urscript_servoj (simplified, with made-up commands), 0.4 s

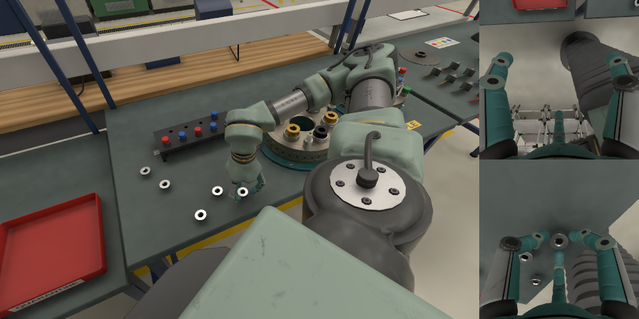R joints 79 81 -106 135 -136 86 57, 288 -368 20, 0 1 -100, -91 42 1, 35, tips 0 -25 147, 23 13 147, -22 13 147. L joints 117 34 -78 117 -103 128 -47, 356 126 364, 0 0 -100, 0 -100 0, 142, tips 0 82 147, 71 -41 147, -71 -41 147. Torso joints 417. Base. Head -53 49. Camera 72 -64 582, 39 -53 -75, -80 -60 0
right: servoj([1.3732, 1.4215, -1.8436, 2.3597, -2.3705, 1.5042, 0.9944])
right: rq_move(192)
right: set_thumb([0.000, -0.025, 0.147])
right: set_index([0.023, 0.013, 0.147])
right: set_middle([-0.022, 0.013, 0.147])
left: servoj([2.0451, 0.5897, -1.3634, 2.0373, -1.7957, 2.2396, -0.8164])
left: rq_move(0)
left: set_thumb([0.000, 0.082, 0.147])
left: set_index([0.071, -0.041, 0.147])
left: set_middle([-0.071, -0.041, 0.147])
set_torso([0.417])
set_base([0.000, 0.000, 0.0000])
set_head([-0.9255, 0.8490])

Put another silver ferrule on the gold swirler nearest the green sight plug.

right: servoj([1.3634, 1.4163, -1.8483, 2.3586, -2.3882, 1.4981, 1.0076])
right: rq_move(230)
right: set_thumb([0.000, -0.022, 0.147])
right: set_index([0.020, 0.012, 0.147])
right: set_middle([-0.018, 0.010, 0.146])
set_base([0.000, 0.000, -0.0002])
